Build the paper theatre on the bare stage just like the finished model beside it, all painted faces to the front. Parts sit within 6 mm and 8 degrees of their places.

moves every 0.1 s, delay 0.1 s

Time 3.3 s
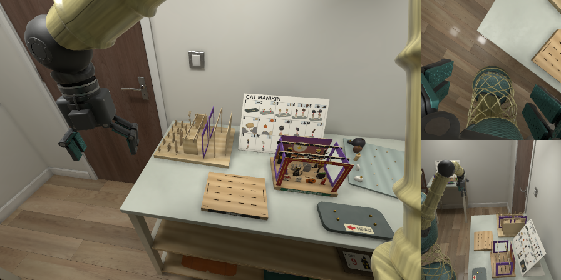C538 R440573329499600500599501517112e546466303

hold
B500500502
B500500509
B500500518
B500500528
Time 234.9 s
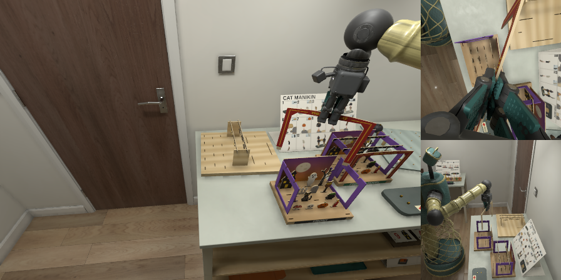C538 R594574362500600501528499596002e674546278

R518498448498473500500e519553476
R518502449498476500500e515552477
R514512458499484499500e511547480
R510524469499491499500
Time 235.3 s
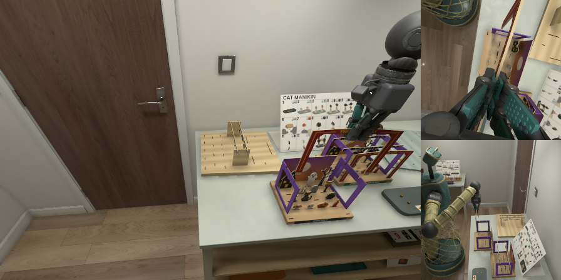C538 R601575342500600502495498600002e681568268

R506537484
R502547494
R500552499499499500500e504524484
R499553500e503522483
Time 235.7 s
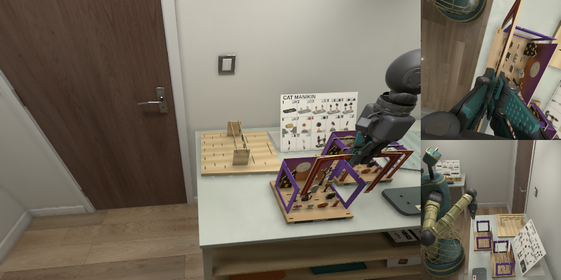C538 R603594338500600500491500600002e683582262

R499555499e502524483
R499551499
R500537500
R499525499
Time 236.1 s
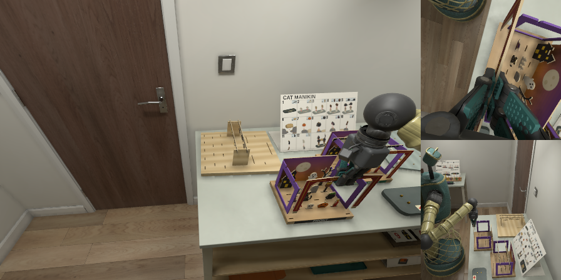C538 R603615337500600499491501600002e683590256

R499513499
R499507500
hold
hold
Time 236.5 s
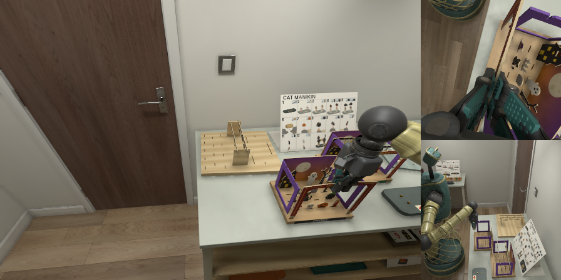C538 R603619338500600500491500600002e683591255

hold
hold
R500501500
R500503500500501500500
R500504500
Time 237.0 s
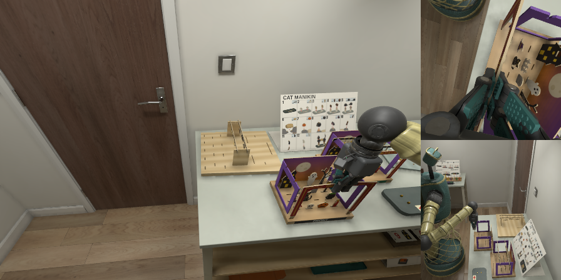C538 R603619338500600500491500600002e683591254

R500504500
R499505500
R499505500
R499505500
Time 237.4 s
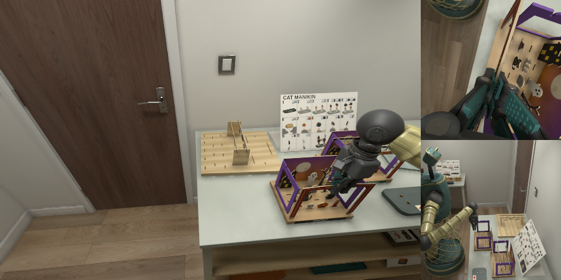C538 R603622338500600500492500600002e683592254

R500505500
R500505500
R499504500
R499503500
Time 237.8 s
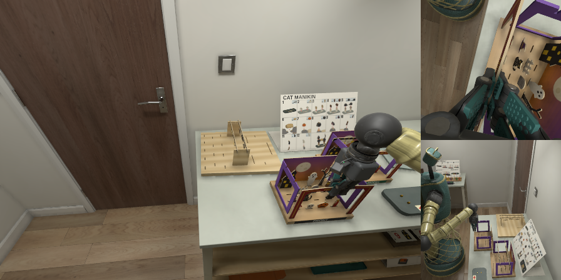C538 R603624338500600500492500600002e683592253

hold
hold
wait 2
R500500500500500500510
R500500500500500500507
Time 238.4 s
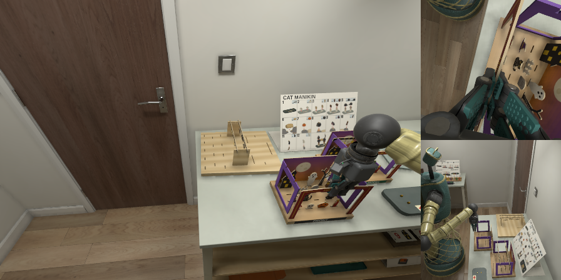C538 R603624338500600500491500600002e683592253

hold
hold
R499495499
R499486499
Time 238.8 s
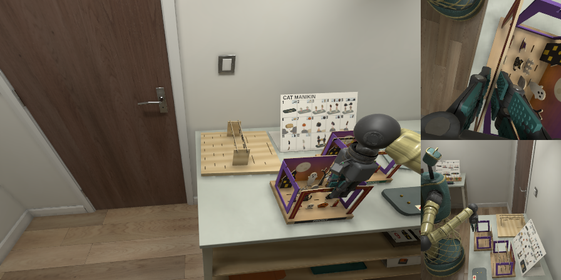C538 R603624338500600500492500600013e683592253

R499475500
R499463500
R495459505500501500500
R488464514500503500500
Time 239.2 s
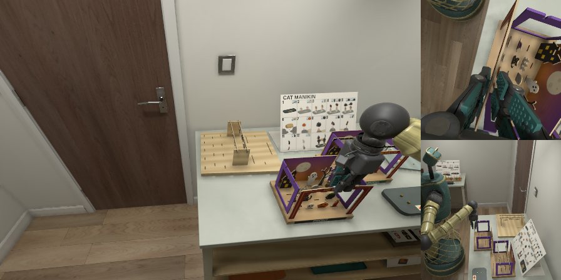C538 R603612338500600500492500600013e683587258

R480477525499507500500
R472490536500512500500
R467501541500518500500
R466507542500522500500
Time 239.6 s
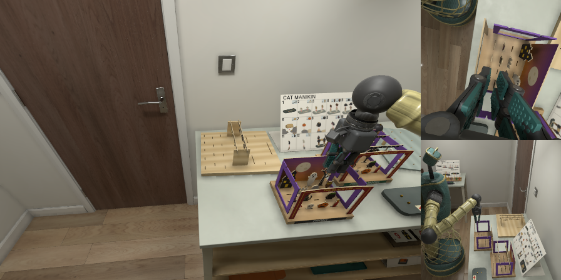C538 R593604350500600500505500600013e679567274

R466508542501523500500
R466508543501524500500
R467509543501524500500
R466509543501524500500
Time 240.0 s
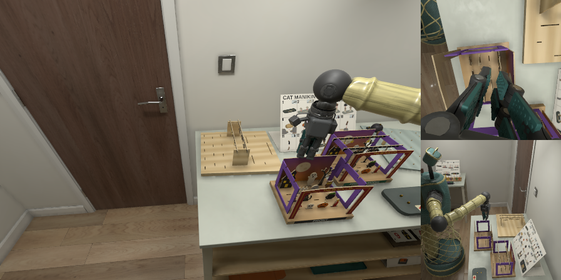C538 R579607368501600499539501592013e668547294

R466509542502524501506e468474542
R467509542502524501500e467480541
R467509542501524501500e465482540
R466509543501524500500e461483540
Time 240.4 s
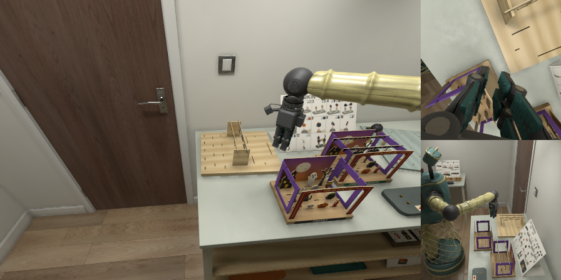C538 R563612389500600499572501570019e652537312

R466509543502524500500e460486538
R466509542502524500500e460489536
R467508542501524500500e459492535
R467509543501524500500e457494534
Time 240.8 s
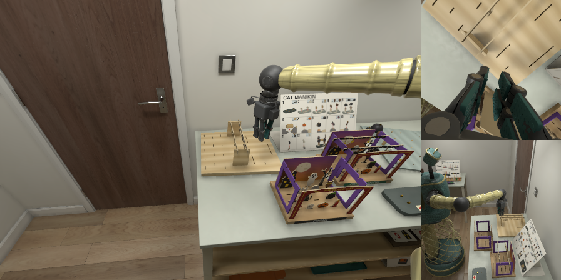C538 R551615405501600499589500545019e634531329

R466509544501523500500e456497533
R466509543501522500500e456501531
R469513539501518501500
R474520534502512501500
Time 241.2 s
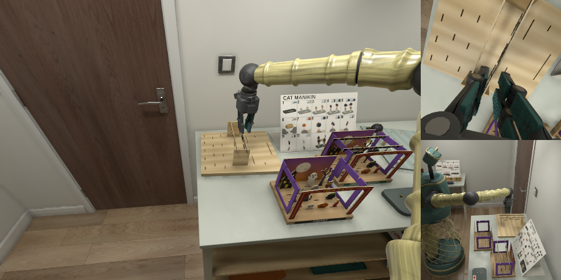C538 R536618423500600499599500513019e615531342

R483523524502506500500
R492523512
R499517503501501500500e499511505
Re503506501
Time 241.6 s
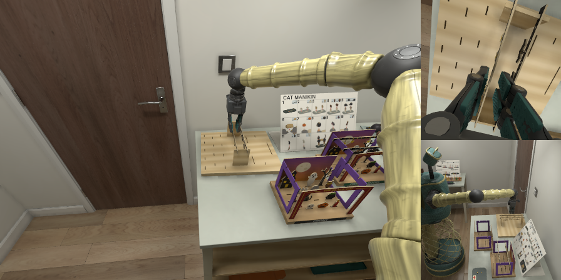C538 R530628432500600499600500505019e607535348

hold
hold
R499500499
hold
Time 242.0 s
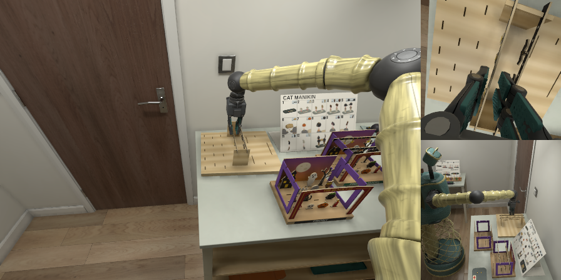C538 R530629432500600500600500505019e608536348

hold
R500500500
hold
R500500499
hold
